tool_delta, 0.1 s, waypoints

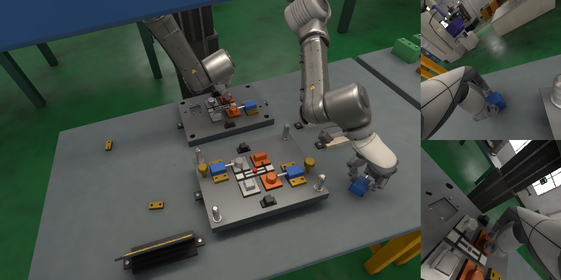R -8 586 743, 27 96 9, -25 -2 97, 2, tips 16 38 134, 18 63 135, 7 49 68, -11 47 60. L 327 604 354, 0 100 0, -69 0 72, 11, tips 15 -30 134, 16 -68 135, 7 -48 68, -11 -46 60. Base. Camera 643, -8 74 67, 99 11 0

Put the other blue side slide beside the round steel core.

R500500501500499500499t500500500i500500500r500499501 L504527476500500500489t504466487i507533485m500499499r500500500 B501500500
